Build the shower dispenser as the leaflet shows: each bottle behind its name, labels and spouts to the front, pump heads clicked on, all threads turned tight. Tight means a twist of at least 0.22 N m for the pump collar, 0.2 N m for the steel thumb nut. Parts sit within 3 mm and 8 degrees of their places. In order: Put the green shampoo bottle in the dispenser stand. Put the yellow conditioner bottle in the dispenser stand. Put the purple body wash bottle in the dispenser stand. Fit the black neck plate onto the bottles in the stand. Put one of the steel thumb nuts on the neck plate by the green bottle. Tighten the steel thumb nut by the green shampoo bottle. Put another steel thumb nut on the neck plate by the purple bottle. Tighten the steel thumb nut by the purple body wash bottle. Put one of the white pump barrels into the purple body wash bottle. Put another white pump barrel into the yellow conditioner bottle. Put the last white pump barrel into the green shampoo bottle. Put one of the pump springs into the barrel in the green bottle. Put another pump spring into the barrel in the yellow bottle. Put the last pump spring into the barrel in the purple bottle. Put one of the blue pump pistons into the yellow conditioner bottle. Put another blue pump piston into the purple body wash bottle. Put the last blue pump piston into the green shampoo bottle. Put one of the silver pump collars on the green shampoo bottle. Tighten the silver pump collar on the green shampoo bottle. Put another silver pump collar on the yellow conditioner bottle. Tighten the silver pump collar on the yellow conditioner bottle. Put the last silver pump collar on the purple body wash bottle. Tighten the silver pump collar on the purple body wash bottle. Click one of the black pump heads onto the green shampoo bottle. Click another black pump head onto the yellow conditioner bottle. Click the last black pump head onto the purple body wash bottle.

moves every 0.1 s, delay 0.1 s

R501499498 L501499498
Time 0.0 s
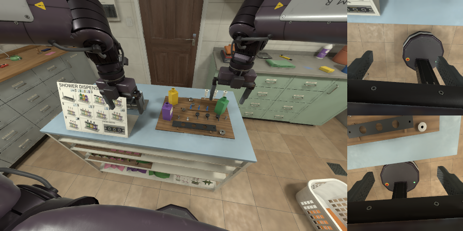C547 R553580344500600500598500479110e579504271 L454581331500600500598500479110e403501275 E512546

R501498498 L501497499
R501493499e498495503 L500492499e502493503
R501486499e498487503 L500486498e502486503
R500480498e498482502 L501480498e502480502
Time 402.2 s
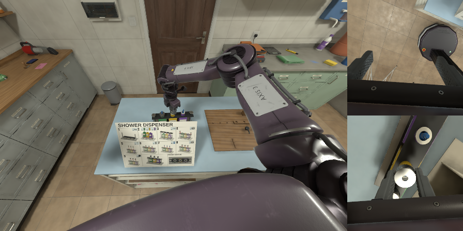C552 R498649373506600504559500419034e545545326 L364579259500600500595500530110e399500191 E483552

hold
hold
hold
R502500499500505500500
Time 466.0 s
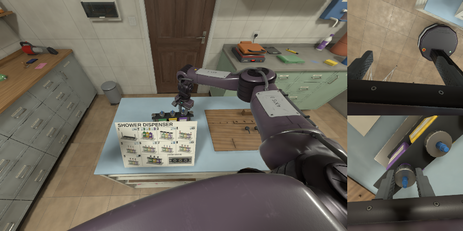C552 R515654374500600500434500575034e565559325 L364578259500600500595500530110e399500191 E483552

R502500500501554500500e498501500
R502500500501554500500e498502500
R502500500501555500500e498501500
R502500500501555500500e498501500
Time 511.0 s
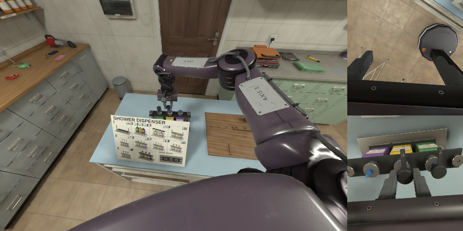C552 R491640372500600500400500506026e545548326 L364578259500600500595500530110e399500191 E483552

R504500499
hold
hold
hold
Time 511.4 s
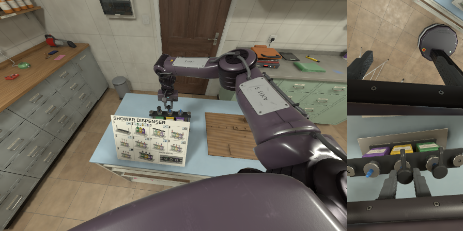C552 R492641372500600500400500506026e545548326 L364578259500600500595500530110e399500191 E483552

hold
R502499499
R504500501
R505500503
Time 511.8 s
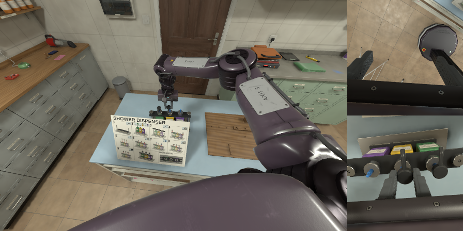C552 R492641373500600500400500505026e545548326 L364578259500600500595500530110e399500191 E483552

R506500503
R505500503
R504502502
R502504499
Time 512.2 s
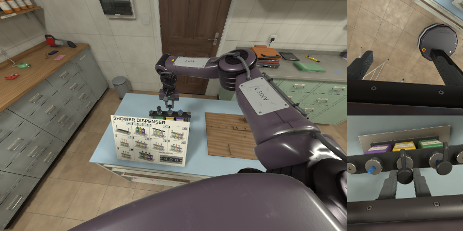C552 R493641374500600500400500506026e545548326 L364578259500600500595500530110e399500191 E483552

R502505499
R502505499
R502504499
R502503499
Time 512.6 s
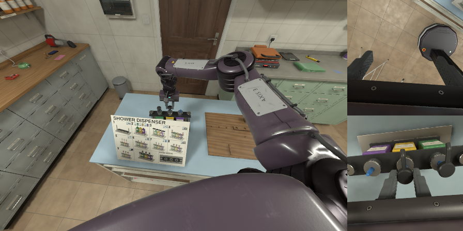C552 R493644374500600500400500506026e545550326 L364578259500600500595500530110e399500191 E483552

hold
hold
R502504499
R502507499
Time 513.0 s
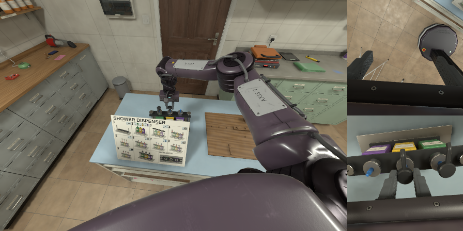C552 R493644375500600500400500506026e545550326 L364578259500600500595500530110e399500191 E483552

R502508498
R502509498
R502509498
R502510499
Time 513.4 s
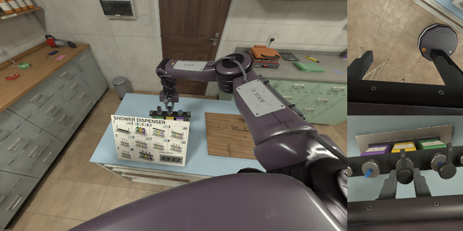C552 R493646375500600500400500506026e544551327 L364578259500600500595500530110e399500192 E483552

R502507499
hold
R502501498
R502497498
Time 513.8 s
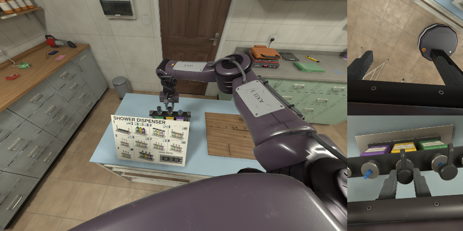C552 R493646375500600500400500506026e544551327 L364578259500600500595500530110e399500192 E483552

R502494499
R502492499
hold
hold
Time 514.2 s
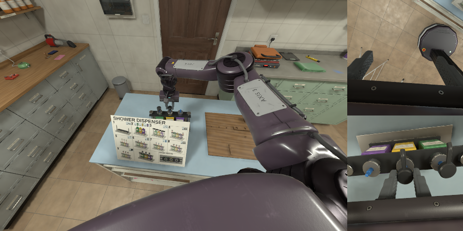C552 R493644374500600500400500505026e545550326 L364578259500600500595500530110e399500191 E483552

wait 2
R501501498
R501504498
R502504498
R502503499500500500511
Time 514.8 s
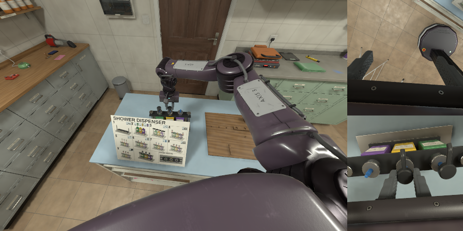C552 R493645374500600500400500506026e545551326 L364578259500600500595500530110e399500191 E483552

hold
R502500499500501500500
hold
hold
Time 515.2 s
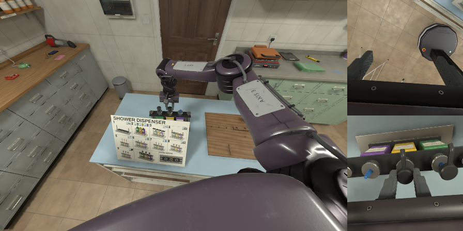C552 R493646375500600500400500506029e544551326 L364578259500600500595500530110e399500191 E483552

hold
hold
hold
R502496498
R506487498
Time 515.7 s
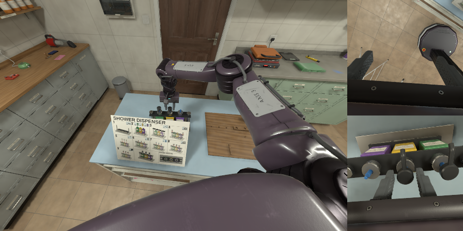C552 R493646374500600500400500507037e545551326 L364578259500600500595500530110e399500191 E483552

R513478497500500500504
R532481493
R550490489
R559501488e552494494
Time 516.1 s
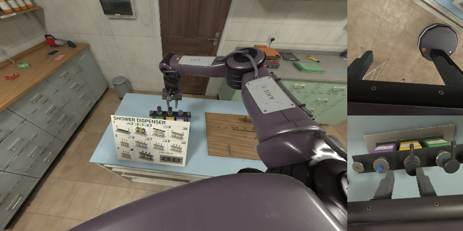C552 R500639373501600500400501507037e554547326 L364579259500600500595500530110e399500191 E483552

R560508488
R557512488499501500500
R556514488
R556514488
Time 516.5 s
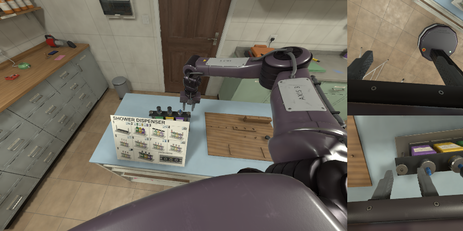C552 R525642368500600500400500507041e576546322 L364578259500600500595500530110e398500191 E483552

R557514488
R557514488
R557514488500501501500e532503478
R557515488
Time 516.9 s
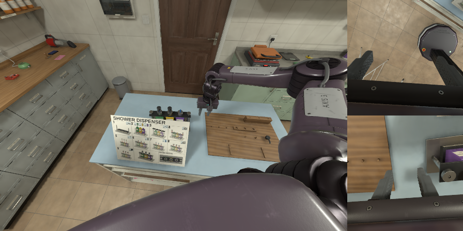C552 R550648364500600499400500507041e595548313 L364578259500600500595500530110e398500191 E483552

R557514488
R557514488
R556514489e521511477
R556514488
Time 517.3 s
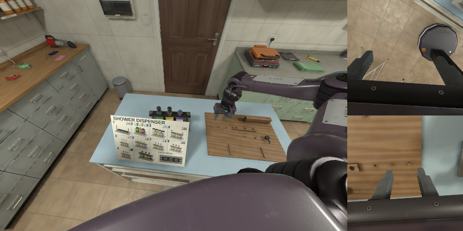C552 R575655359499600499400499508041e608551302 L364579259500600500595500530110e398500191 E483552

R556514488
R556514488
R556514488501501499500
R556514488
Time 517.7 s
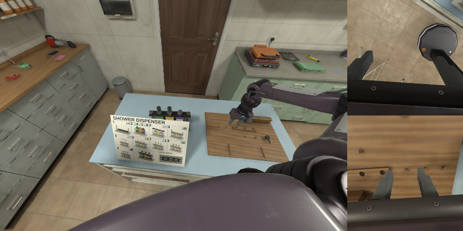C552 R600661354499600499400499508041e615554292 L364578259500600500595500530110e398500192 E483552

R556513489500501500500
R556513489
R556514488
R556514488
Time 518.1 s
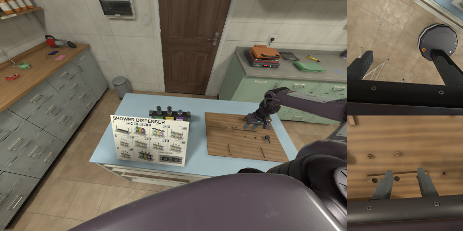C552 R628669349499600499400499510041e617557289 L364578259500600500595500530110e398500192 E483552

R554513489
R551512489e491520511
R546511490
R535508491
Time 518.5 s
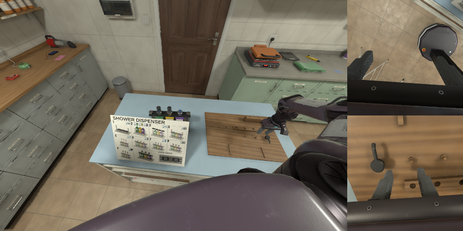C552 R652675344499600499400499510041e613565294 L364578259500600500595500530110e398500192 E483552

R522504495501501499500
R511502497
hold
hold
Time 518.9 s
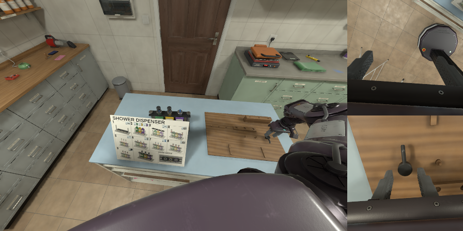C552 R661677343500600500401500510041e610569295 L364578259500600500595500530110e398500192 E483552

R500498499500500500500
hold
hold
hold
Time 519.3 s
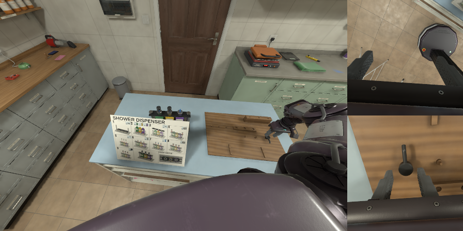C552 R661677343500600500401500510041e610569296 L364578259500600500595500530110e398500192 E483552

hold
R498498498
R497498498
hold
hold
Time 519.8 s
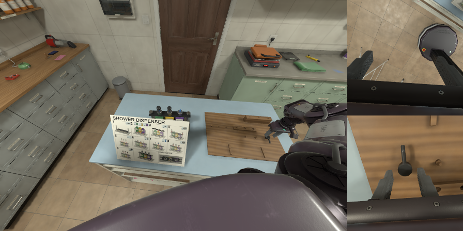C552 R660677343500600500401500510041e611569295 L364578259500600500595500530110e398500192 E483552

R499506498
R499513498500499500500
R499514499
R499511499500500500460
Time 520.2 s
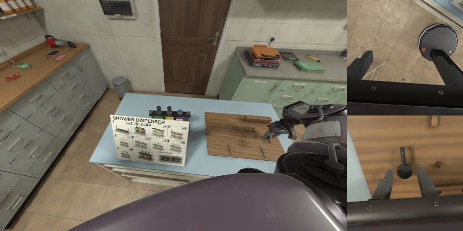C552 R660681343499600500400499509041e608573296 L364578259500600500595500530110e398500192 E483552

R499506499500501500460
R500501499501501499460
hold
R499498498500500500461
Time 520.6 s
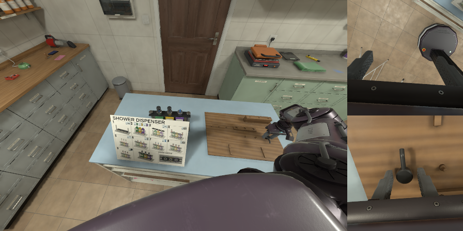C552 R660684343500600500401500510039e608575296 L364578259500600500595500530110e398500192 E483552

hold
hold
hold
hold
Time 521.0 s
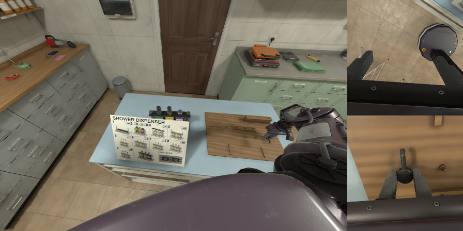C552 R660684343500600500401500510026e608575296 L364578259500600500595500530110e398500192 E483552

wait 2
R499496498
R499494498
R499490499
R498486499
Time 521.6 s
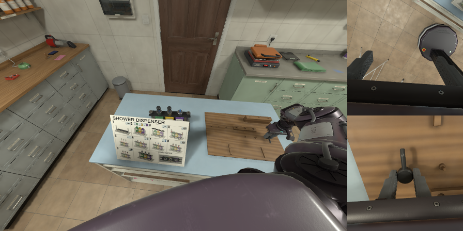C552 R660682343500600500401500510026e609573296 L364578259500600500595500530110e398500192 E483552

R493481500
R485478501
R468480504
R452483507
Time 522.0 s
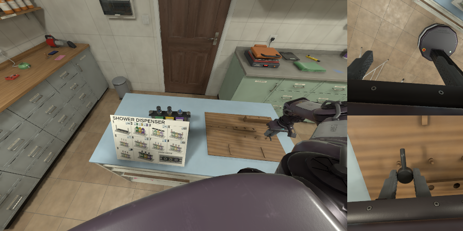C552 R655674344500600500401500511026e613565294 L364578259500600500595500530110e398500192 E483552

R445483509
R444484509
R444484509500499500500
R444484509
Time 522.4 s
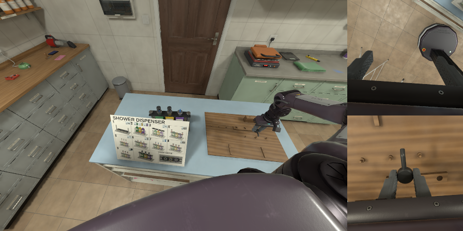C552 R628667349500600500400500510026e618557286 L364578259500600500595500530110e398500192 E483552

R445484509
R445484509500499501500
R445485509
R445485510
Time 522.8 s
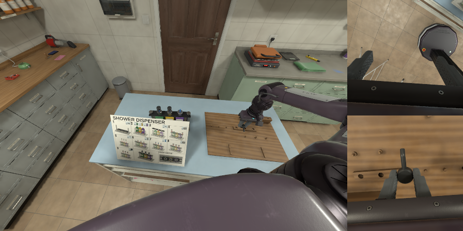C552 R604660353500600500400500509026e617556288 L364578259500600500595500530110e398500192 E483552

R445484510e488497522
R445484509e485495525
R445484509500499500500
R445484509
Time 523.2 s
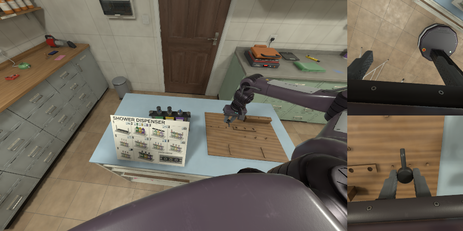C552 R580653358500600500400500508026e611555297 L364578259500600500595500530110e398500192 E483552

R445484509
R445484509499499500500
R445484509
R446485509e466488528
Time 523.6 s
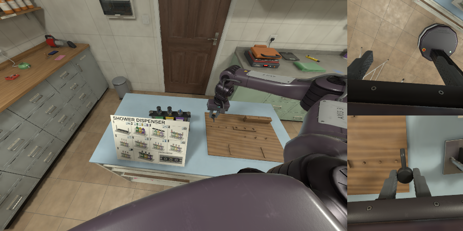C552 R558647362500600500400500507026e604555306 L364578259500600500595500530110e398500192 E483552

R446485509e460480528
R446484510501499500500e458479525
R446487509e455483522
R446489509
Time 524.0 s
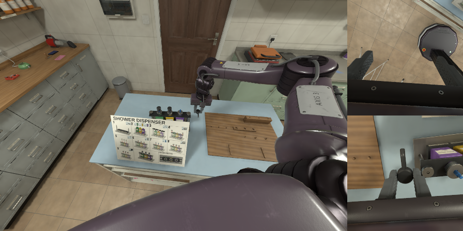C552 R534641366500600500400500506026e587548317 L364578259500600500595500530110e398500191 E483552

R449494509
R455499508
R467503505500499501500
R479504503
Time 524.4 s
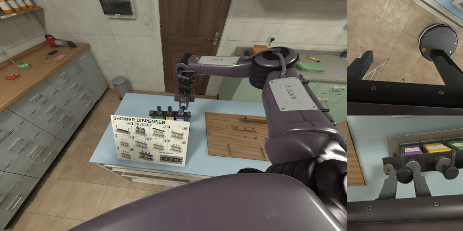C552 R511640370500600500400500506026e565546325 L364578259500600500595500530110e399500191 E483552

R491503501
hold
hold
hold
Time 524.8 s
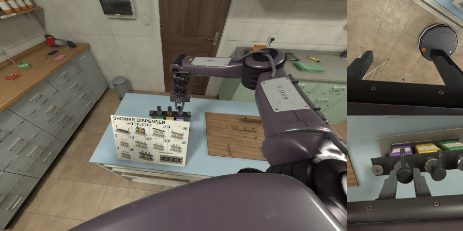C552 R508641371500600500400500505026e563547326 L364578259500600500595500530110e399500191 E483552

R501499499
hold
R502499499
R503499499
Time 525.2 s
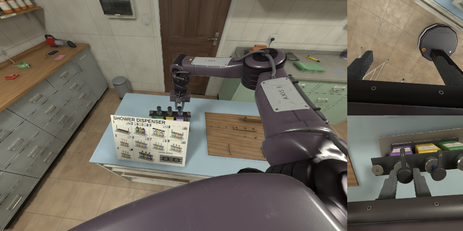C552 R509640371500600500400500505026e563547325 L364578259500600500595500530110e399500191 E483552

hold
hold
R502500499
hold
R502500501
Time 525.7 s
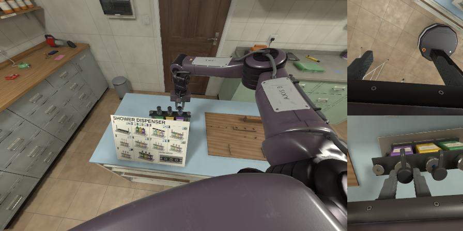C552 R509640371500600500400500505026e563547326 L364578259500600500595500530110e399500191 E483552

R504500502
R505500503
R505499504
R504499503
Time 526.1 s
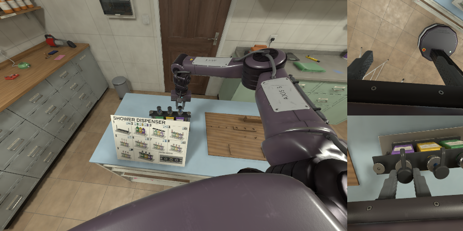C552 R510641372500600500400500506026e563547326 L364578259500600500595500530110e399500191 E483552

R504500503
R503502502
R502504500
R502505499
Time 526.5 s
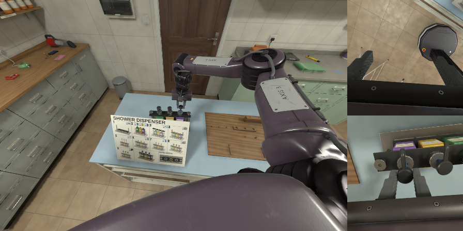C552 R511641374500600500400500506026e562548326 L364578259500600500595500530110e399500191 E483552

R502505499
R501505498
R501504498
hold
